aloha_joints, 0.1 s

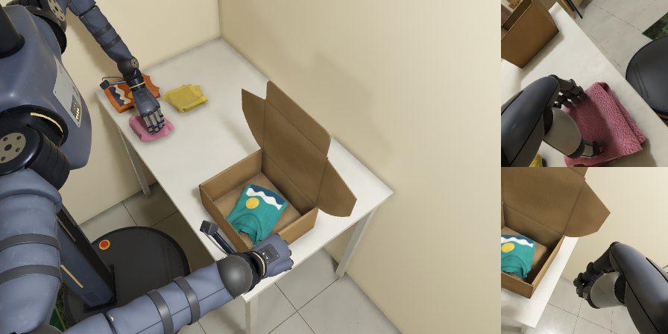R joints 103 91 -121 109 103 -32 -11, 477 -385 1084, 1 22 -97, 94 34 9, 0, tips 13 41 124, 22 49 125, 4 51 125, -13 51 121, -28 53 109. L joints 18 77 -84 98 149 -18 -123, 250 346 812, 0 -1 -100, -29 96 -1, 72, tips 15 -3 124, 21 -90 125, 4 -90 125, -13 -91 122, -27 -92 108. Torso joints 864. Base. Camera 347 -730 1933, 16 56 -81, 96 -27 0
[0.315, 1.350, -1.468, 1.710, 2.592, -0.315, -2.152, 0.75, 0.015, -0.003, 0.124, 0.021, -0.090, 0.125, 0.004, -0.090, 0.125, -0.013, -0.091, 0.122, -0.027, -0.092, 0.108, 1.793, 1.592, -2.109, 1.903, 1.802, -0.550, -0.187, 0.00, 0.013, 0.041, 0.124, 0.022, 0.049, 0.125, 0.004, 0.051, 0.125, -0.013, 0.051, 0.121, -0.028, 0.053, 0.109, 0.864, 0.000, 0.000, 0.000]

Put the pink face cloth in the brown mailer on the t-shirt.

[0.294, 1.325, -1.452, 1.680, 2.601, -0.318, -2.171, 0.75, 0.015, -0.004, 0.124, 0.021, -0.090, 0.125, 0.004, -0.090, 0.125, -0.013, -0.091, 0.122, -0.028, -0.093, 0.108, 1.794, 1.592, -2.109, 1.903, 1.801, -0.550, -0.186, 0.00, 0.014, 0.045, 0.123, 0.023, 0.052, 0.125, 0.004, 0.050, 0.125, -0.013, 0.050, 0.121, -0.028, 0.053, 0.109, 0.864, 0.000, 0.000, 0.000]
